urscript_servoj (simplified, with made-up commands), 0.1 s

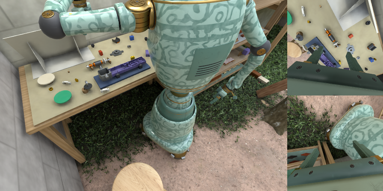R joints -28 40 -37 58 -40 27 -132, -23 -343 476, 11 44 -89, -53 78 32, 110. L joints 106 92 -84 118 141 -126 -52, 363 451 1020, 0 0 -100, 83 -56 0, 74. Torso joints 286. Base. Camera -512 427 1408, 60 -21 -77, -34 -94 -1
right: servoj([-0.4829, 0.6951, -0.6535, 1.0080, -0.6915, 0.4729, -2.2962])
right: rq_move(0)
left: servoj([1.8527, 1.5986, -1.4661, 2.0643, 2.4592, -2.2078, -0.9128])
left: rq_move(83)
set_torso([0.286])
set_base([0.000, 0.000, 0.0000])

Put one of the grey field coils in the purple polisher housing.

right: servoj([-0.4820, 0.6954, -0.6544, 1.0075, -0.6918, 0.4736, -2.2954])
left: servoj([1.8062, 1.6517, -1.4715, 2.2063, 2.4097, -2.1239, -0.6242])
